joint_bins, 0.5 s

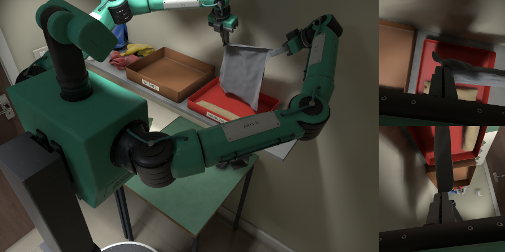R joints 102 40 -83 57 -47 85 -67, 749 -256 1466, 7 74 -66, -100 5 -5, 2. L joints 114 4 -98 61 -85 83 -123, 744 -38 1455, 40 -1 -92, 0 -100 1, 2. Torso joints 874. Base. Camera -263 -590 1960, 61 44 -66, 60 -80 3

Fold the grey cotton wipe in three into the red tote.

122 112 131 95 132 137 111 1 122 121 126 111 124 122 118 0 128 128 128 128
